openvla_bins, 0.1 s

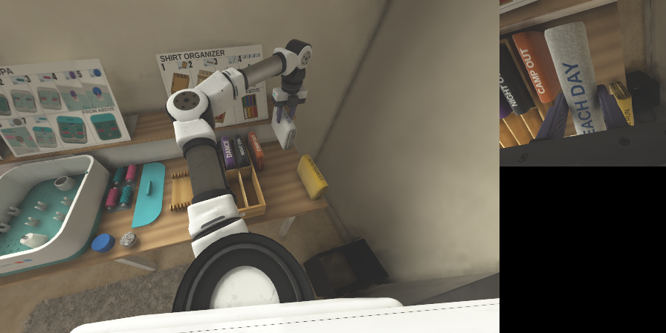R 139 -191 665, 0 62 79, 98 -17 14, 39. Base. Camera 643, 0 -62 -78

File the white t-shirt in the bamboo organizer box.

114 138 121 128 128 128 60 128 128 128
